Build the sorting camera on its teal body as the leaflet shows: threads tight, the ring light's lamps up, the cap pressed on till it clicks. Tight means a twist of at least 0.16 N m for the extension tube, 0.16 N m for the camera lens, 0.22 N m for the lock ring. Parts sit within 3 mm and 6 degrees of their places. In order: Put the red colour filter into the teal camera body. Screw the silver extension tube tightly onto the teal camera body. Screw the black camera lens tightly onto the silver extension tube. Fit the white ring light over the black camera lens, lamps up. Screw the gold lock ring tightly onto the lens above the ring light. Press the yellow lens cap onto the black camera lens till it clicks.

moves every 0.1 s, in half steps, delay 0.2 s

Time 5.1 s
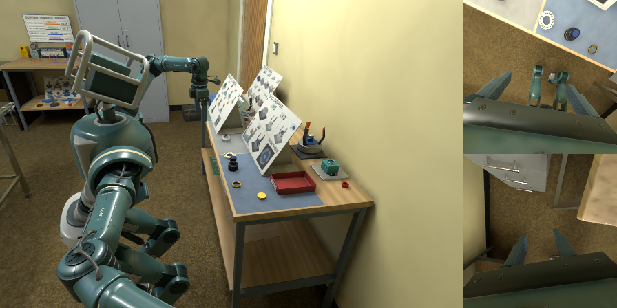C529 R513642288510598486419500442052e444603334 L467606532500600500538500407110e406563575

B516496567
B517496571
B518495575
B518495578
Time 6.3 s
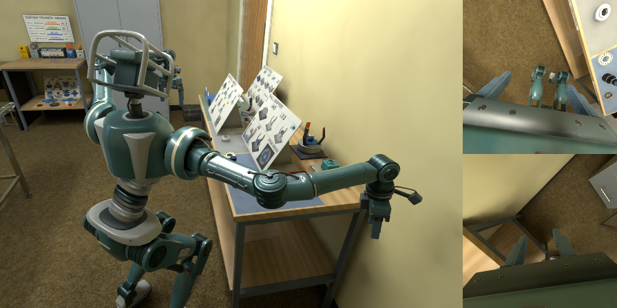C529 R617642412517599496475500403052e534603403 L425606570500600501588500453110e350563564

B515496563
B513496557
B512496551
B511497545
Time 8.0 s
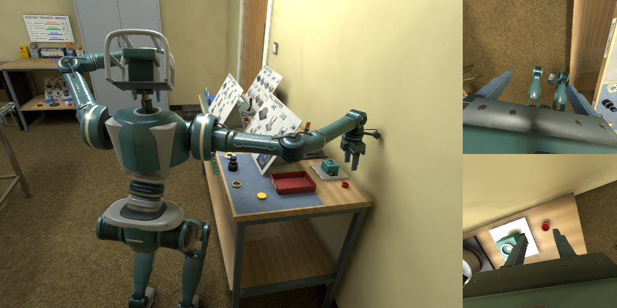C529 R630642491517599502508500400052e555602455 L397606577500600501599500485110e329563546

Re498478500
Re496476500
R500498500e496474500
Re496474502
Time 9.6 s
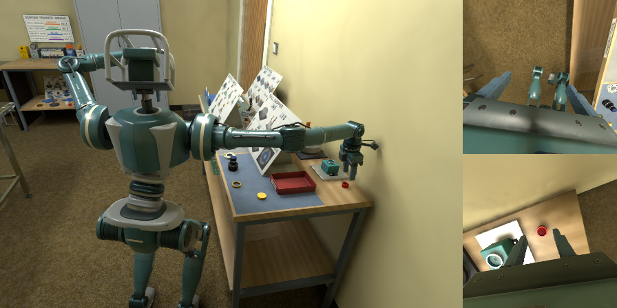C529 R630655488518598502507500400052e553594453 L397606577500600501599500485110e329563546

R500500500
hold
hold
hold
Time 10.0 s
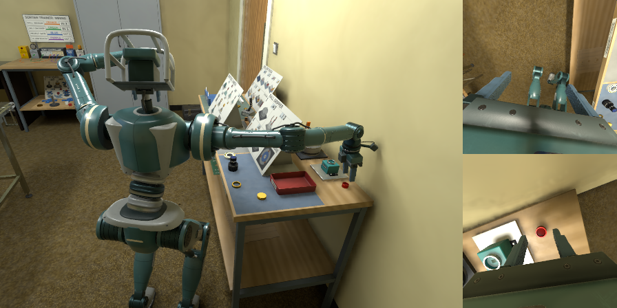C529 R630655488518598501507500400052e553594453 L397606577500600501599500485110e329563546

R498518500
R496536498
R496542500
R498536500
R500526500
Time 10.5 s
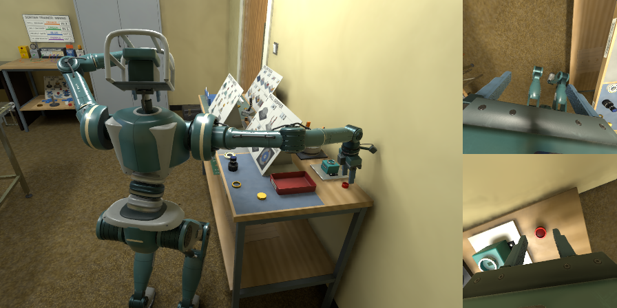C529 R630660488518598501507499400052e553595453 L397606577500600501599500485110e329563546

R500514500
hold
R500502500502500502500
R500500500502500502493
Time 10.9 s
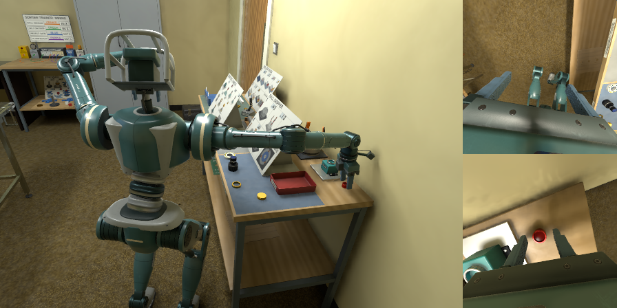C529 R630665487518598501507499400052e554595453 L397606577500600501599500485110e329563546

R500500500500500500500
hold
R500500500500500500493
hold
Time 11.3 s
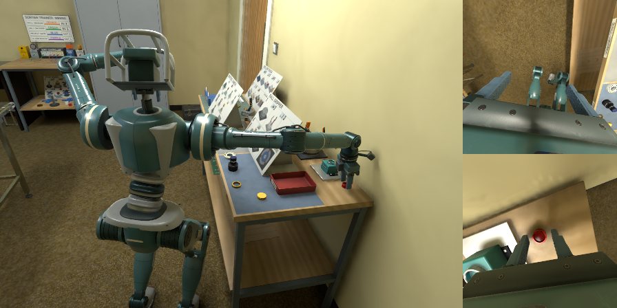C529 R629665488517598501507500400045e554596453 L397606577500600501599500485110e329563546

R500500500500500500493
hold
R500500500500500500493
hold
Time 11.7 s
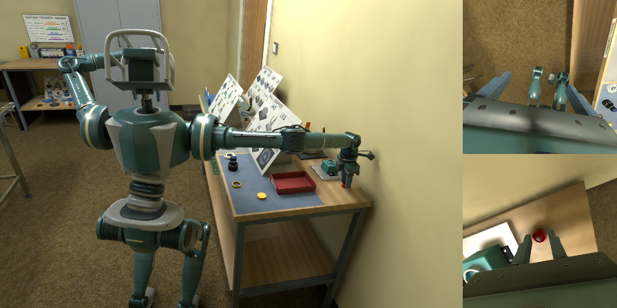C529 R629665488517598501507500400031e554596453 L397606577500600501599500485110e329563546

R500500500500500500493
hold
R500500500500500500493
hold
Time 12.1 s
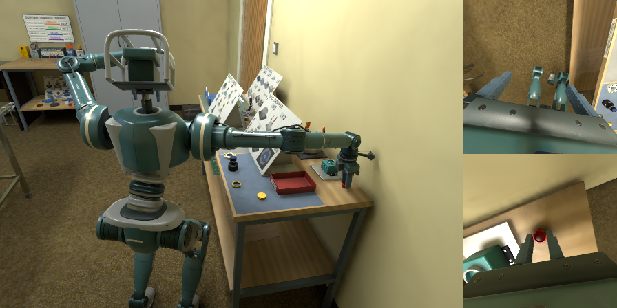C529 R629665488517598501507500400027e554596453 L397606577500600501599500485110e329563546

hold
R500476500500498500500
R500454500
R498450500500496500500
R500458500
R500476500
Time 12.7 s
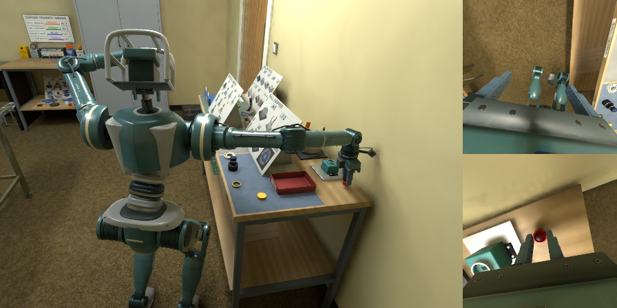C529 R629658488517598502508500400027e553594452 L397606577500600501599500485110e329563546

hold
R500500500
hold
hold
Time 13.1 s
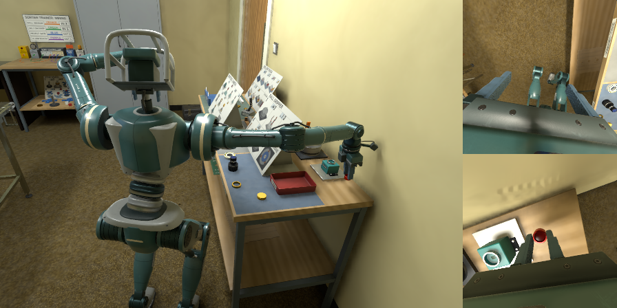C529 R629654487517598502509500400027e553593452 L397606577500600501599500485110e329563546

R500492500e500494500 L500492500e500492500
R500480500e500480500 L500478500e500478500
R500464500e500466500 L500464500e500464500
R500454500e500458500 L500454500e500458500
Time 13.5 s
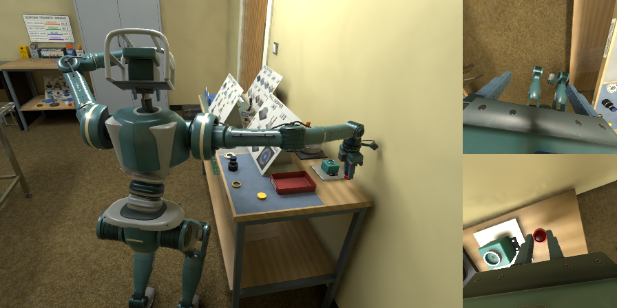C529 R629652487517598502509500400027e553591452 L397604577500600501599500485110e329561546

R500448500e500456500 L500448500e502456500
R500452500e500458500 L500452500e502456500
R500456500e500458500 L500458500e500456500
R500460500e500456500 L500460500e500458500
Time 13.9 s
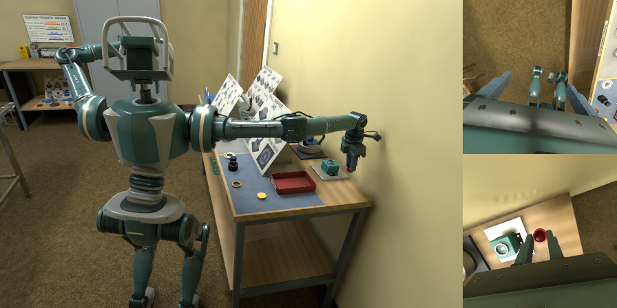C529 R629641487517598502509500400027e553582452 L397593577500600501599500485110e329551546

R500458500e500456502 L500458500e500458500
R500458500e500458500 L500458500e500460500
R500460500e500460500 L500460500e500460500
R500462500e500462500 L500462500e500460500
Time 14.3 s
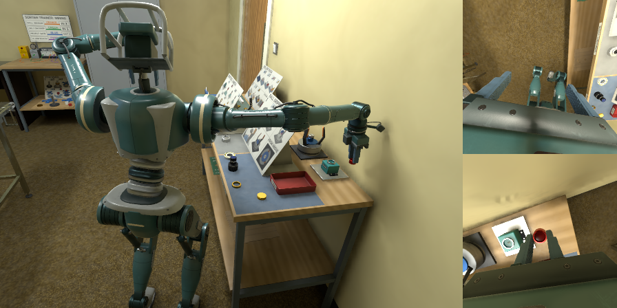C529 R629631487517598502509500400027e553572452 L397584577500600501599500485110e329542546

R500468502e500462500 L500468500e498462500
R500480502e502468500 L500480500e498470502
hold
hold
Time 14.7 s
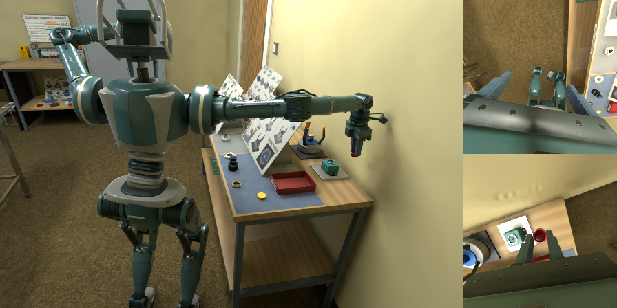C529 R629625488517598502509500400027e553564452 L397577577500600501599500485110e329534546

hold
hold
R500498498
L500498500
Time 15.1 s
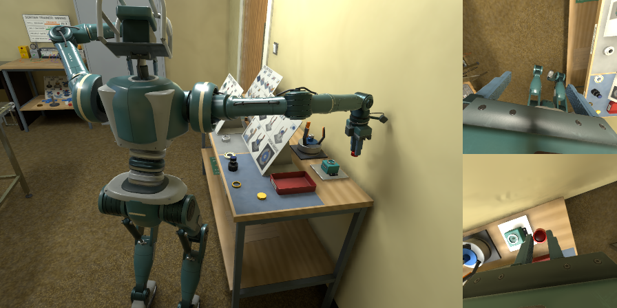C529 R629625488517598502509500400027e553564452 L397577577500600501599500485110e329534546

Re500484506
R500498500e497474510
Re497472512
Re497472514
R500498500e497472516
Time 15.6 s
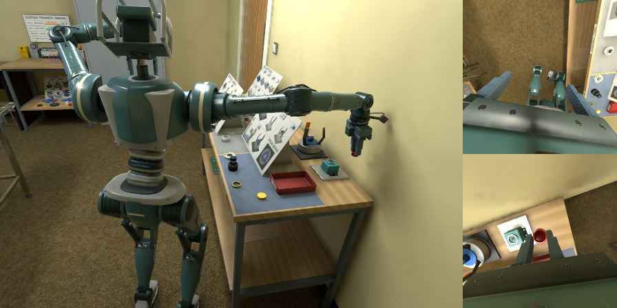C529 R629625487517599502509500400027e553559454 L397577577500600501599500485110e329534546

R500498502e499476516
Re499476518
R502498500
hold
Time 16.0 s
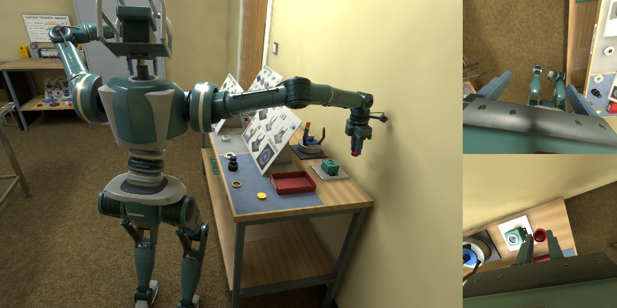C529 R629625488517599502509500400027e552554458 L397577577500600501599500485110e329534546

R500500500500498500500
hold
hold
R496512522500494500500
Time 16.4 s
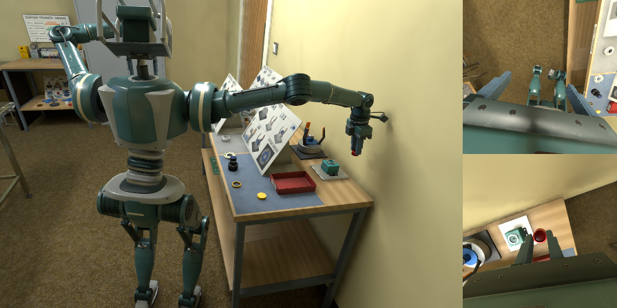C529 R629624487517599502510500400027e552553458 L397577577500600501599500485110e329534546

R492528546500488498500
R488544567498480498500
R485552581500476500500
R485554585500474500500
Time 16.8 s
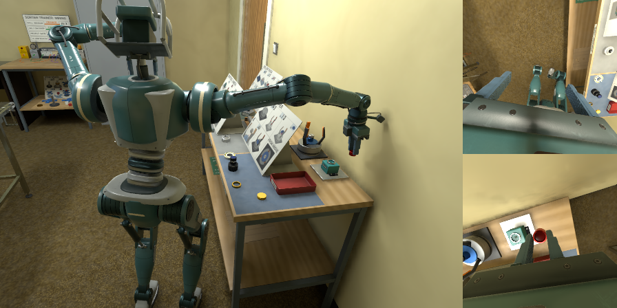C529 R628629494518598503516500401027e554556461 L397577577500600501599500485110e329534546

R485552581500474500500
R487540563500480498500
R493526542500488498500
R496514524502494500500
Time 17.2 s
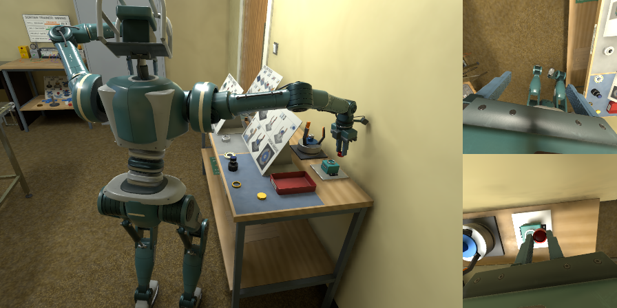C529 R624640512516598506535500406027e557564467 L397577577500600501599500485110e329534546

R499506510
R500500504500498500500
hold
hold
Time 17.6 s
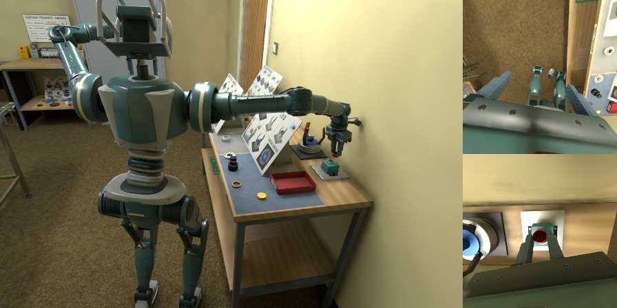C529 R624643516516598507539500408027e558567468 L397577577500600501599500485110e329534546

hold
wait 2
R489512493
R479524488
R483526491
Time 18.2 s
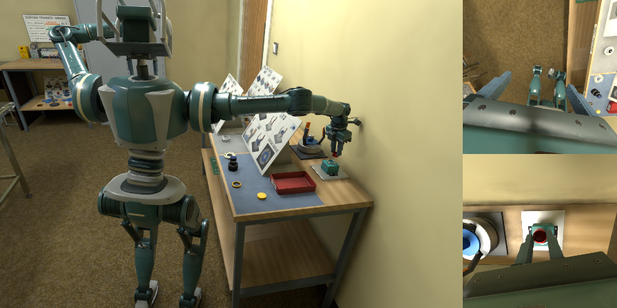C529 R623644516516598507539500408027e558566467 L397577577500600501599500485110e329534546

R489522493
R494518496
R498512500
R500510500
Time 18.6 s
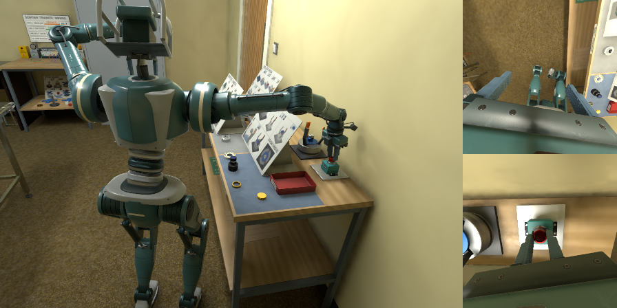C529 R620649514517598507539500408027e557565466 L397577577500600501599500485110e329534546

R500508500
R500510500
R500510500
hold
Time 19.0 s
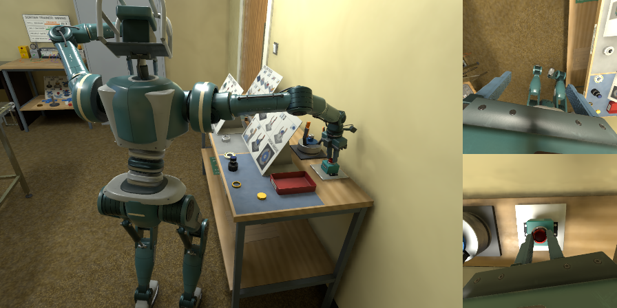C529 R620651514516598507539500408027e558566467 L397577577500600501599500485110e329534546

R500506500
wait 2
R500504500500500500490
R500502500500500500515
R500500500
hold
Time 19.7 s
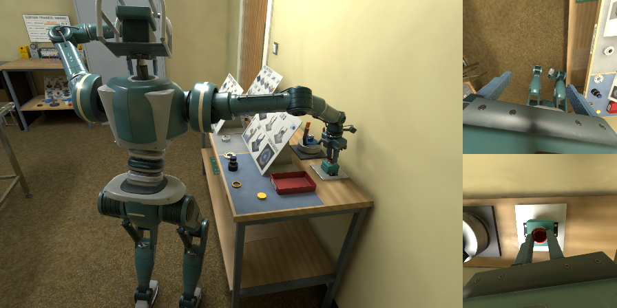C529 R620651514517598507539500408027e558566467 L397577577500600501599500485110e329534546

hold
R500494500500500500504
R500472500500498502500
R500444500500496502506
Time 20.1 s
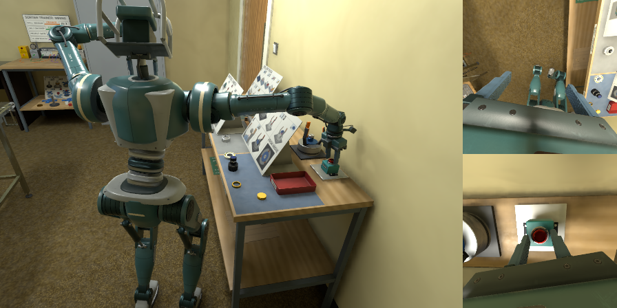C529 R620651514517598507539500408045e557565467 L397577577500600501599500485110e329534546

R498412500498494502500
R496390500498492502506
R494380501500490502500
R490382503500490504506
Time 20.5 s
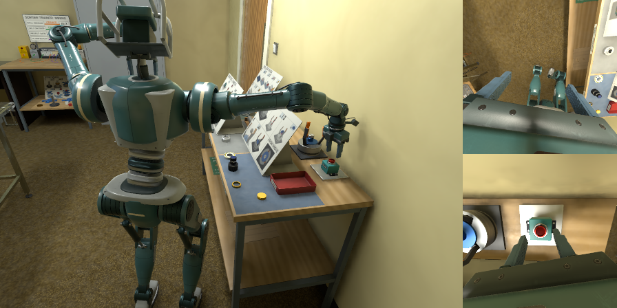C529 R620636514515599507543500410056e555558464 L397577577500600501599500485110e329534546

R486382505498490504500e486460501
R479384508498488504506e483456507
R467386515498488504500e482458504
R452394520498486504500e482458502
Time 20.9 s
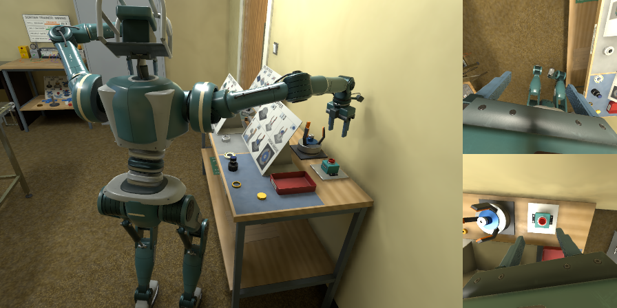C529 R617610515513599507550500413068e552549463 L397577577500600501599500485110e329534546

R431416528498484506500
R419444533498486506500
R427472530498490504500
R446492524498492502503
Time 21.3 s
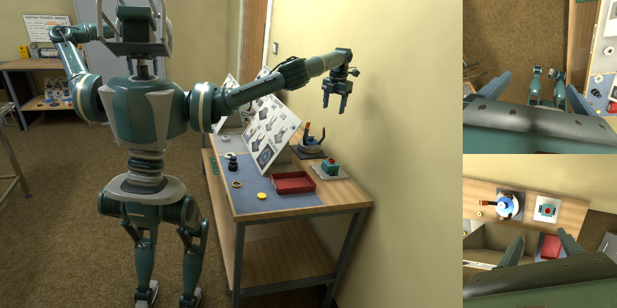C529 R605589520509599506559500419070e547540463 L397577577500600501599500485110e329534546

R471502514
hold
hold
hold
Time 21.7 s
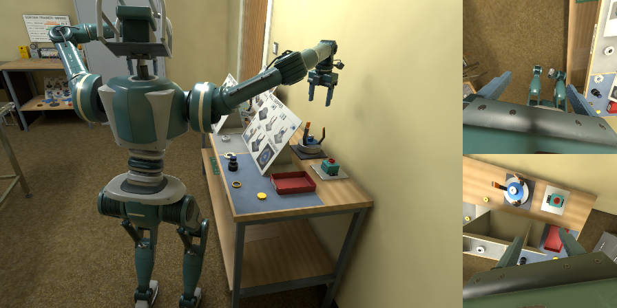C529 R595587525508600505563499422073e545538461 L397577577500600501599500485110e329534546

hold
R500500500
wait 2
B500501501
B501505505
B502511511
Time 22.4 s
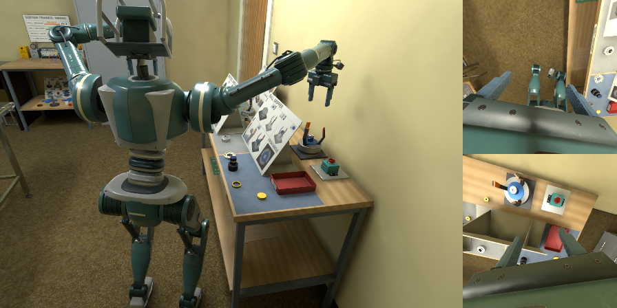C529 R595587525507600505563500422073e545538461 L397577577500600501599500485110e329534546

B504517516
B505522521
B505526526
B506530530
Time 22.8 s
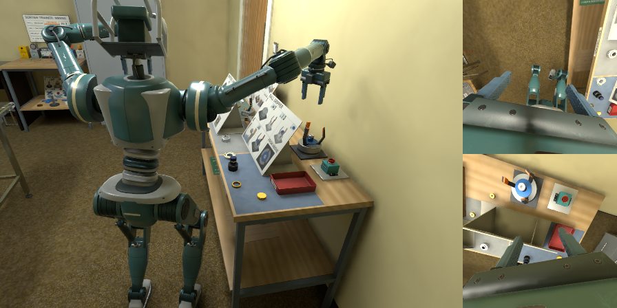C529 R586587535507600506566500425073e539538470 L385577578500600501599500490110e319534544

B507533532
B507534533
B507535535
B506535536
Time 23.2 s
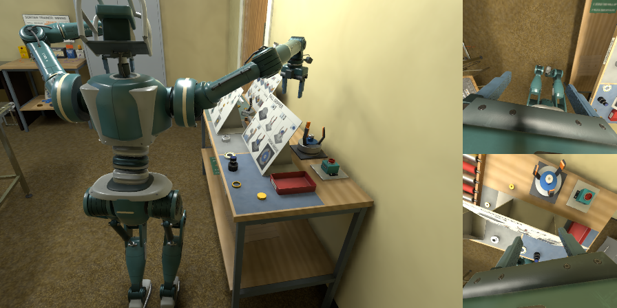C529 R563587558507600506574499433073e526538485 L359577578500600501600500501110e299534538

B506535535
B506533533
B506530530
B506526526
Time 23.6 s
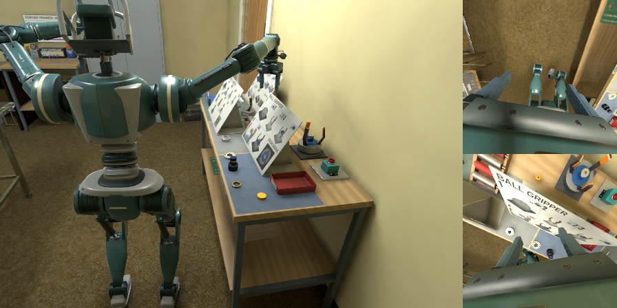C529 R542587574506600507580499440073e510538501 L337577576500600501600500510110e279534529

B505522522
B504517517
B503512512
B501507507
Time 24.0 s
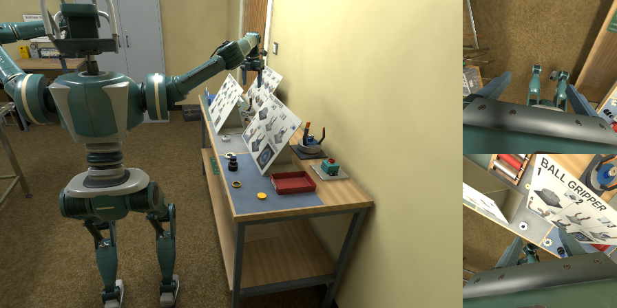C529 R525586586506600507584499446073e498538510 L320577573500600501599500517110e266534523

hold
hold
hold
hold
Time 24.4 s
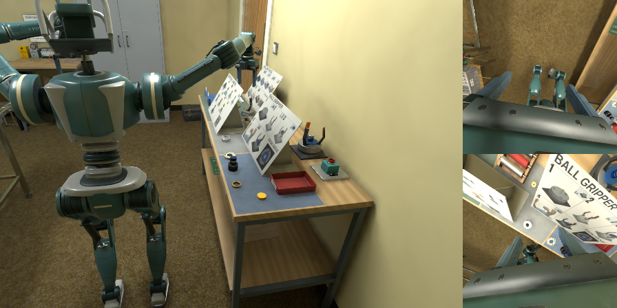C529 R522587587505600507585499447073e496538512 L318577572500600501598500518110e264534521

hold
hold
hold
R488530501499496502500
R475562502497492501500
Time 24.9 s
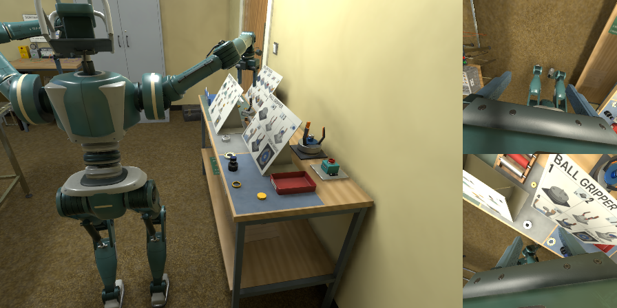C529 R522587588505600507585499447073e496538512 L318577572500600501598500518110e264534521

R465590504497490501500
R456610505497488503500
R452620505497486503500
R452622505495484502500e513528519
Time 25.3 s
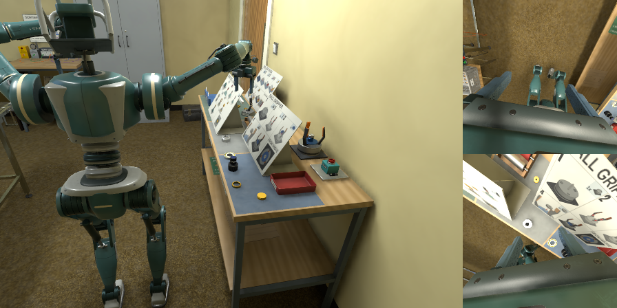C529 R516602588504600506588500452073e499544511 L318577572500600501598500518110e264534521

R452620505495484502500
R452620505497486503500
R452620505497486503500
R455614504497486501500
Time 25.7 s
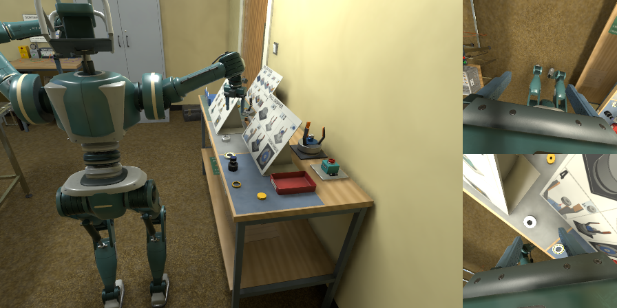C529 R505629589502600503593500463073e502551517 L318577572500600501598500518110e264534521

R463590504497488501500
R475562502497492501500
R488530501
R496510500
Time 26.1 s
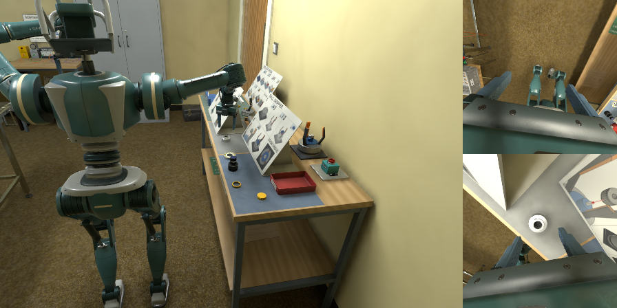C529 R496651590500600500596500472073e505563523 L318577572500600500598500518110e264534521

hold
R500500500
hold
hold
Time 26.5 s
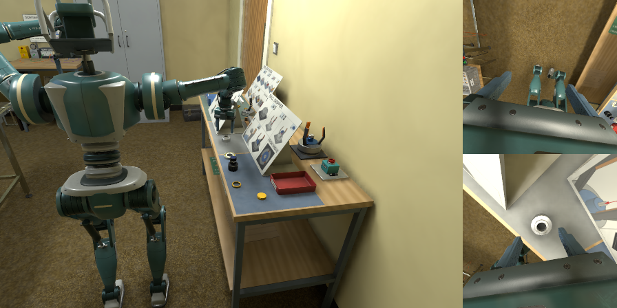C529 R495654590500600500596500472073e505564523 L318577572500600501598500518110e264534521

R507514505
R512528507
R510536507
R505538502
R500536500
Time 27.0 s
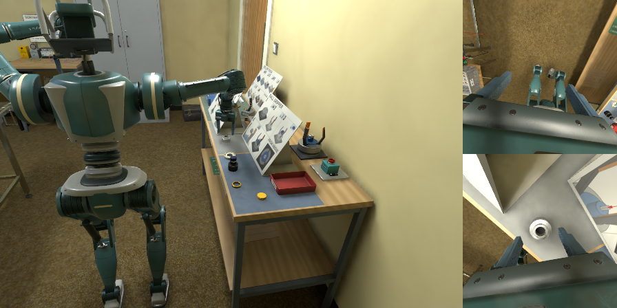C529 R497659591500600500596500472073e505568525 L318577572500600500598500518110e264534521

R500530500
R500522500
R500512500
R500506500
